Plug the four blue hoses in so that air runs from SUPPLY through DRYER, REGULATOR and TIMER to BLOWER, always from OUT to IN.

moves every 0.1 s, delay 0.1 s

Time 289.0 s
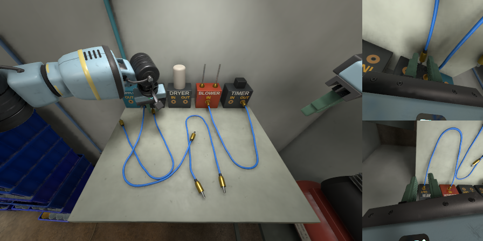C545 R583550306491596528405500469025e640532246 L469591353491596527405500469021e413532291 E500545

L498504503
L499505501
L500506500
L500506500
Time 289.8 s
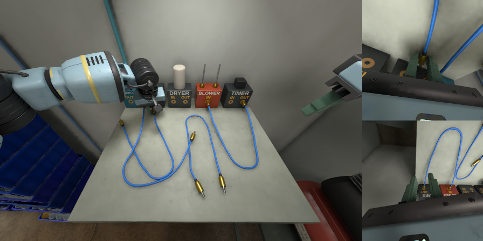C545 R583550306491596528405500469025e640532246 L468595354491596528405500470021e413534291 E500545

L500507500500500500497
L500500500
hold
hold
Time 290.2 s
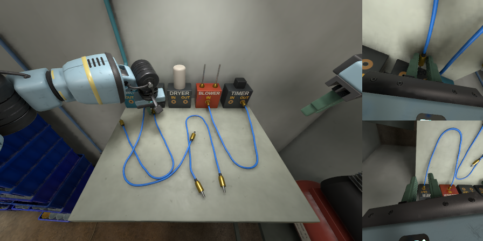C545 R583550306491596528405500469025e641532247 L468596354491596528405499470018e413534291 E500545

hold
hold
hold
L500500500500500499482
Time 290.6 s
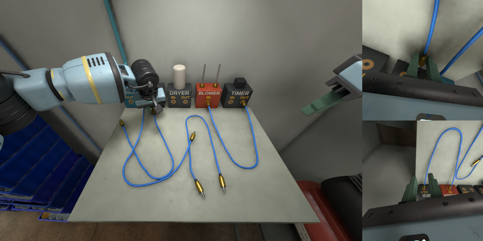C545 R583550306491596528405500469025e641532247 L468596354491596528405500470018e413534291 E500545

L500501501
L500501501500500500500
hold
hold
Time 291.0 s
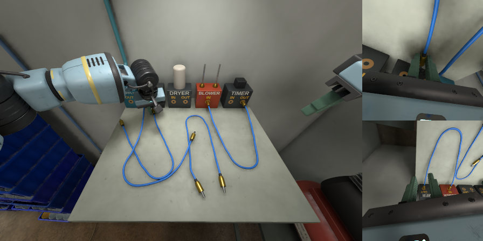C545 R583550306491596528405500469025e641532247 L468596354492596528405501470014e413534291 E500545

hold
L500491496500501500500
L502481491500502500500
L510471486500505500500
L521470483500508500500
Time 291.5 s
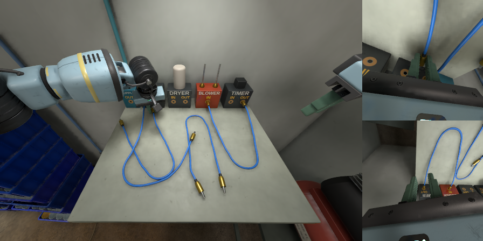C545 R583550306491596528405500469025e641532246 L468592352492596528404500471014e412532290 E500545

L534479485501511500500
L544493490501512501500
L543504499500513501500
L536509507500512500500
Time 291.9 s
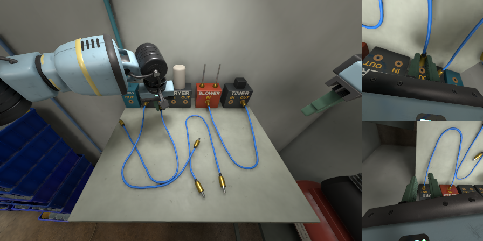C545 R583550306491596528405500469025e641532247 L482583347496595530401500486014e417528291 E500545

L521511513501509499500
L509511514501505499500
L502507509500502500500
L500502503500501500500
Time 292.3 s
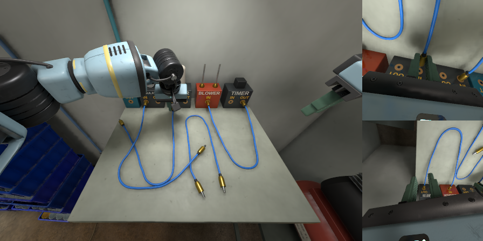C545 R583550306491596528405500469025e640532246 L492588351500595531400500499014e426531294 E500545

hold
hold
L498500504
L497499509
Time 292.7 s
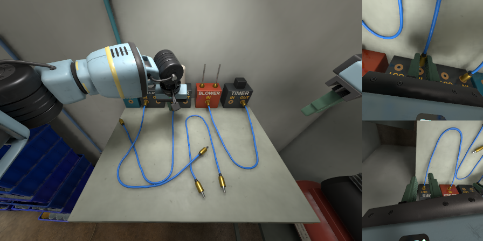C545 R583550306491596528405500469025e640532246 L492588352500595531400500500014e427532294 E500545

L498499510
L500499508
L501500507
L500500507
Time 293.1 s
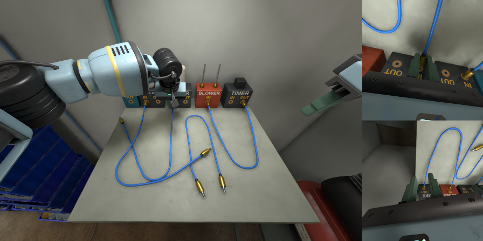C545 R583550306491596528405500469025e640532246 L491588355500595530400500500014e428532294 E500545

L500500505
hold
hold
hold
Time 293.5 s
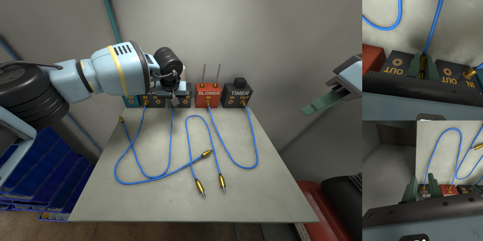C545 R583550306491596528405500469025e640532247 L492588357500595530400500500014e429533295 E500545

L499499504
L499499507
L498499508
L498499509
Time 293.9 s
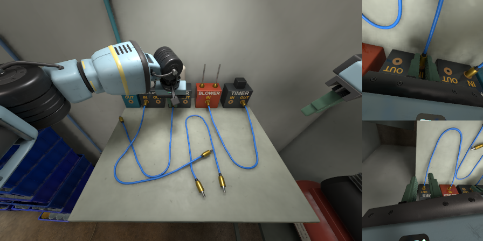C545 R583550306491596528405500469025e640532247 L491588358500595530400500500014e430533295 E500545

L498499509
L497499511502499501500
L497499513
L496498515503499500500
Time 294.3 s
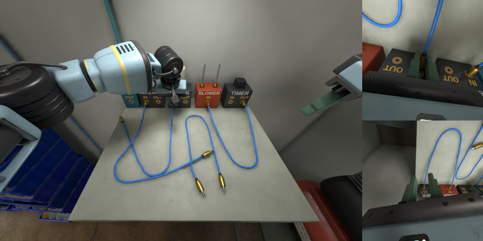C545 R583550306491596528405500469025e640532247 L491588359500596528400500501014e431533295 E500545

L496498514
L496498515
L495498518
L495498520
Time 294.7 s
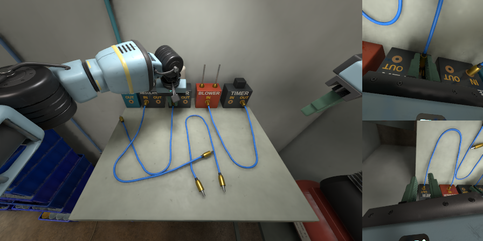C545 R583550306491596528405500469025e640532247 L491588360500596528400500500014e433534296 E500545

L495498522
L495498523
L495498523
L500502503500500500500
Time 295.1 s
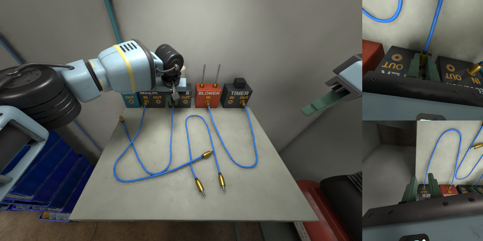C545 R583550306491596528405500469025e640532248 L491588362500597526400500500014e435534296 E500545

hold
hold
hold
hold
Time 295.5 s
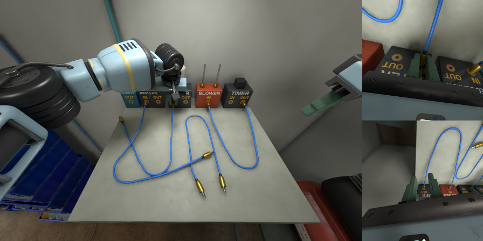C545 R583550306491596528405500469025e641532247 L492588361500597525400500500014e435534295 E500545

hold
L500502501
L500502499
L500502498
hold
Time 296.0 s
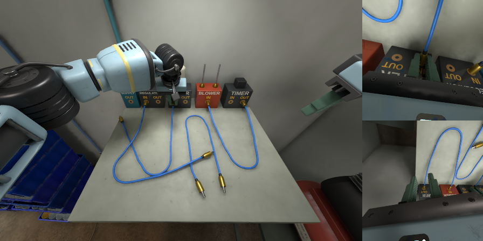C545 R583550306491596528405500469025e640532246 L491588361500597526400500500014e434534295 E500545

hold
L500500500500500500500
hold
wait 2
L500500499500500500511
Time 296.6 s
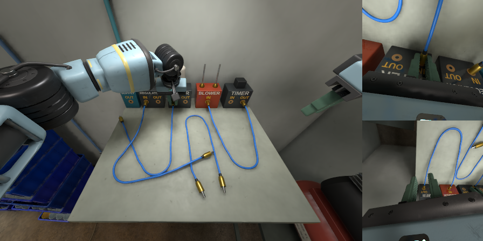C545 R583550306491596528405500469025e640532246 L491588361500596527400500500014e434534295 E500545

hold
hold
hold
L500499500
L499493495499499500500
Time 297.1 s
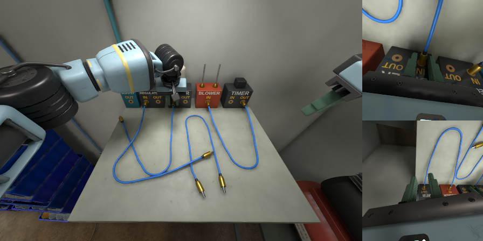C545 R583550306491596528405500469025e640532246 L492588360500596527400500500025e434534295 E500545

L498485489499497500500
L489477483500494500500
L478475479500491500500
L464482481500489500500
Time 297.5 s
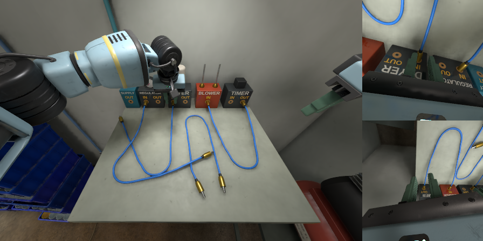C545 R583550306491596528405500469025e640532246 L488581355498596526400500494025e430530294 E500545

L455494485500489500500
L449501488500489500500
L449503488500489500500
L449502488500489501500
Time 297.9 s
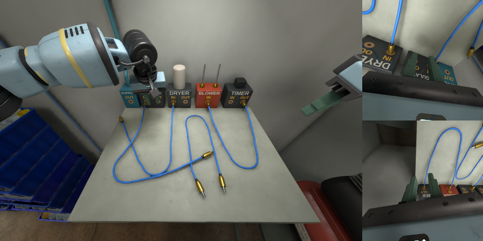C545 R583550306491596528405500469025e641532246 L469578349494596526403500477025e412527290 E500545

L450502488500489501500
L449502489501489500500
L450504489501489500500e465500478
L458514490500488500500
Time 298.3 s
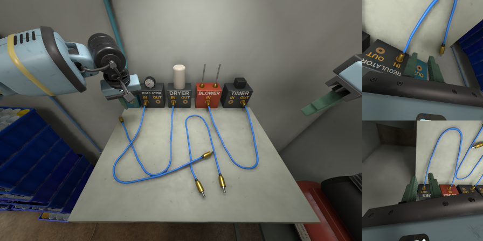C545 R583550306491596528405500469025e640532246 L447579343489596526408500462025e395528282 E500545

L469526492500488500500
L483531496499490501500
L494524499500493501500
L500514500
